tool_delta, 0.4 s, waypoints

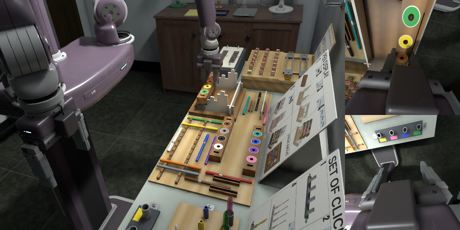R -234 365 402, 0 100 0, -35 0 -94, 94. L 115 567 1060, 0 100 0, -93 0 36, 36. Base. Camera 1459, -4 56 83, 100 8 0

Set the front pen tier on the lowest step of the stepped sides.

R499500500500500500500 L501501507500500500490 B500500500
